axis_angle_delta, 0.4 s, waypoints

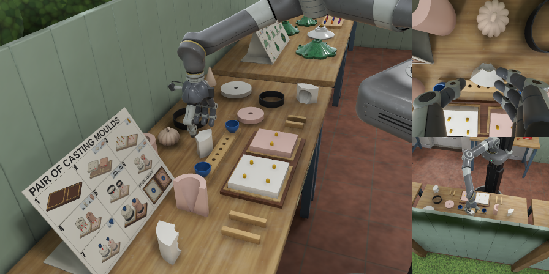R 691 250 943, -2 3 -100, 51 -86 -3, 62, tips 0 -44 176, 30 42 178, 0 41 178, -30 42 178. Base. Camera -278 832 1619, 71 -45 -54, -57 -82 -7

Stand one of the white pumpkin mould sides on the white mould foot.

position: 0.1 -0.9 -0.3; rotation: 0.00 0.00 -1.00 43.0; gripper: 6.2; thumb: 0.0 0.0 0.0; index: 0.0 0.0 0.0; middle: 0.0 0.0 0.0; ring: 0.0 0.0 0.0
base: 0.0 0.0 0.0
